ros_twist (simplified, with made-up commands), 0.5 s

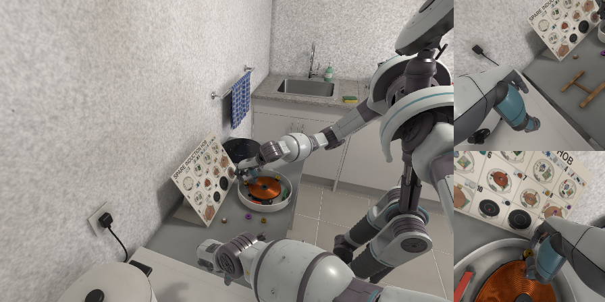R 603 -68 832, 1 0 -100, 97 -22 1, 13, tips 21 34 134, 27 80 136, 9 55 82. L 522 501 955, 1 0 -100, -95 31 -1, 50, tips 21 -10 153, 21 -106 155, 8 -54 93. Base. Camera 301 879 1702, 33 -76 -56, -93 -37 -4

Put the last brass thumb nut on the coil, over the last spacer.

right_twist: {linear: {x: 0.000, y: 0.000, z: 0.031}, angular: {x: 0.00, y: 0.00, z: 0.00}}
right_gripper: {position: 0.018}
right_thumb: {thumb_x: 0.002, thumb_y: 0.000, thumb_z: -0.001}
right_index: {index_x: -0.001, index_y: 0.004, index_z: -0.001}
right_middle: {middle_x: 0.000, middle_y: -0.001, middle_z: 0.013}
left_twist: {linear: {x: 0.000, y: 0.000, z: 0.000}, angular: {x: 0.00, y: 0.00, z: 0.00}}
left_gripper: {position: 0.049}
left_thumb: {thumb_x: 0.000, thumb_y: 0.000, thumb_z: 0.000}
left_index: {index_x: 0.000, index_y: 0.000, index_z: 0.000}
left_middle: {middle_x: 0.000, middle_y: 0.000, middle_z: 0.000}
cmd_vel: {linear: {x: 0.000, y: 0.000}, angular: {z: 0.000}}
